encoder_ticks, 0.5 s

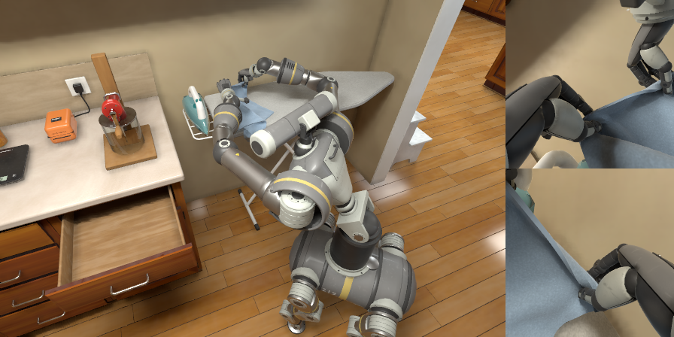R joints 126 81 -72 95 61 -61 38, 753 -511 963, 22 -8 -97, 91 -33 24, 0, tips 13 35 103, 18 48 106, 3 45 105, -10 41 102, -23 42 92. L joints 131 -18 -88 55 11 -23 77, 784 -383 1005, 48 -58 -65, -42 50 -76, 0, tips 12 -34 104, 14 -45 105, 6 -38 53, -9 -36 47, -18 -35 42. Torso joints 77. Camera 137 764 1768, 28 -65 -71, -92 -40 0
3483,2974,1231,3133,2741,1359,2482,0,13,35,103,18,48,106,3,45,105,-10,41,102,-23,42,92,3539,1840,1048,2673,2177,1783,2927,0,12,-34,104,14,-45,105,6,-38,53,-9,-36,47,-18,-35,42,77

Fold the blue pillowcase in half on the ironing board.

3463,2945,1225,3082,2745,1380,2466,0,15,53,95,17,35,101,4,41,103,-10,41,102,-23,43,92,3505,1807,1064,2599,2131,1824,2930,0,15,-55,95,18,-24,95,6,-38,53,-9,-36,46,-18,-34,43,77
